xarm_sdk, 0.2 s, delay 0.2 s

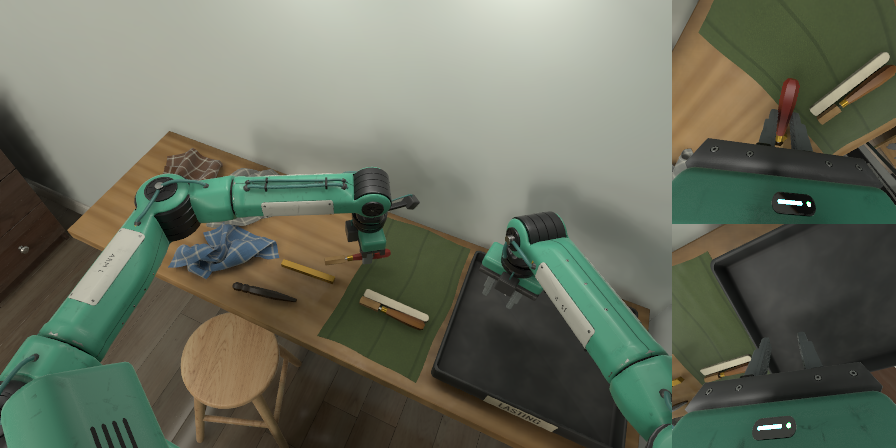R 667 -293 105, 0 0 -100, -16 -99 0, 40. L 657 -7 74, 0 -1 -100, -80 -59 0, 19. Base. Camera 133 -191 927, 53 26 -80, 44 -90 0
right.set_servo_cartesian([666.8, -292.9, 105.3, 179.8, 0.0, -9.4])
right.set_gripper_position(309)
left.set_servo_cartesian([657.1, -6.9, 73.9, 179.9, -0.4, -53.5])
left.set_gripper_position(144)
base.move(0.0, 0.0, 0.0)

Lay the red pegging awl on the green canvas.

right.set_servo_cartesian([666.7, -293.2, 105.4, 179.8, 0.0, -9.4])
left.set_servo_cartesian([641.7, -53.5, 74.3, 180.0, -0.3, -69.6])
left.set_gripper_position(2)
